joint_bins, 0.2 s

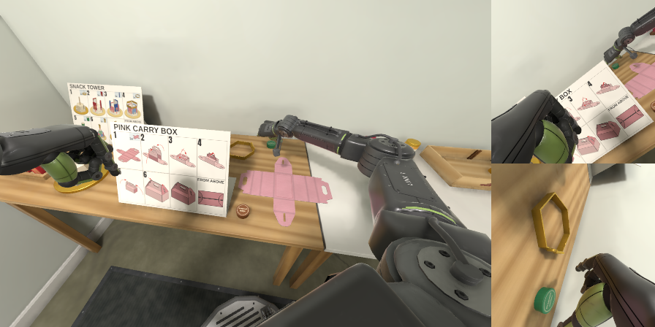R joints 74 54 -83 73 53 -34 -20, 674 -420 80, 43 -52 -74, 76 65 -1, 72, tips 15 -12 123, 15 105 124, 6 44 75, -10 40 67, -22 39 60. L joints 116 61 -85 131 87 -59 42, 404 110 318, 20 -19 -96, -77 58 -27, 0, tips 21 -44 80, 18 -48 125, 6 -44 74, -10 -40 66, -22 -39 60. Torso joints 347. Base. Head -24 43. Camera 98 -34 545, 67 -30 -68, -41 -91 0

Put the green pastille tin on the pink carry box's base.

125 123 127 116 133 136 121 172 128 134 129 128 121 129 128 128 128 128 128 128 128 128 128 128 128 128 128 128 128 128 0 128 128 128 128 128 128 128 128 128 128 128 128 128 128 128 128 128 128 128 128 128
